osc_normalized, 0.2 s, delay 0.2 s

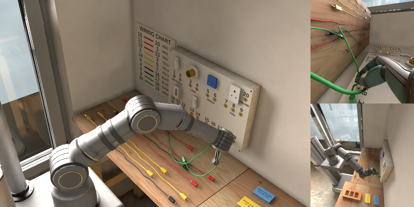R 632 -74 131, 70 3 -71, -4 100 0, 1, tips 13 31 104, 13 50 105, 6 38 53. Base. Camera -183 -690 993, 52 64 -57, 77 -63 0

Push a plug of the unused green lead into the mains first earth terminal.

[0.000, 0.000, 0.000, 0.000, 0.000, 0.000, 1.00, 0.000, 0.000, 0.000, 0.000, 0.000, 0.000, 0.000, 0.000, 0.000, 0.000, 0.000, 0.000]
